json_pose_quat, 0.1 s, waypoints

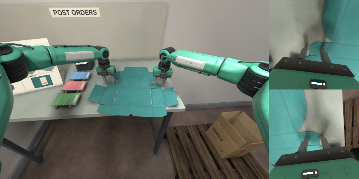R 712 -151 14, 1 7 -100, -4 -100 -7, 44. L 727 185 15, 0 -9 -100, -5 -99 9, 44. Base. Head 1 41. Camera 140 2 466, 75 1 -66, 2 -100 0
{"right": {"position": [0.712, -0.151, 0.014], "rotation": [0.037, -0.999, 0.020, -0.002], "gripper": 0.044}, "left": {"position": [0.727, 0.185, 0.015], "rotation": [0.044, 0.999, -0.025, 0.000], "gripper": 0.044}, "base": [0.000, 0.000, 0.000], "head": [0.019, 0.717]}

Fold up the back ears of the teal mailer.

{"right": {"position": [0.712, -0.144, 0.012], "rotation": [0.038, -0.999, 0.020, -0.001]}, "left": {"position": [0.726, 0.177, 0.013], "rotation": [0.045, 0.999, -0.024, -0.003]}, "head": [0.036, 0.721]}
